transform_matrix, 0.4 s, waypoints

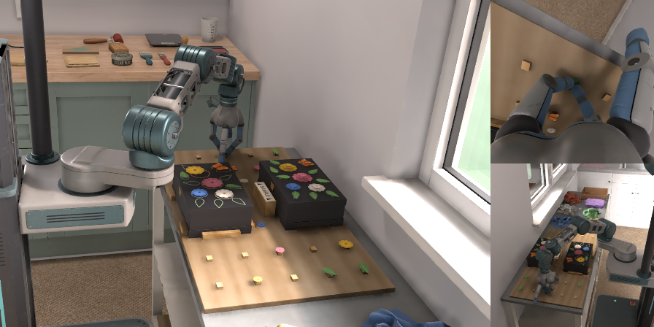R 509 355 42, 0 0 -100, 94 -34 0, 0, tips 0 -9 158, 113 0 147, 0 11 157, -113 0 147. Base. Camera 45 -1431 837, 26 87 -42, 96 -26 7
matrix: 0.338 0.941 0.000 0.509 0.941 -0.338 0.002 0.355 0.002 -0.001 -1.000 0.042; gripper: 0.000; thumb: 0.000 -0.009 0.158; index: 0.113 0.000 0.147; middle: 0.000 0.011 0.157; ring: -0.113 0.000 0.147
base: 0.000 0.000 0.000

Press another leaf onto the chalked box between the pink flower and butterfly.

matrix: 0.224 0.975 -0.001 0.506 0.975 -0.224 0.002 0.345 0.002 -0.001 -1.000 0.077; thumb: 0.000 -0.001 0.154; index: 0.102 0.000 0.154; middle: 0.000 0.000 0.152; ring: -0.102 0.000 0.154
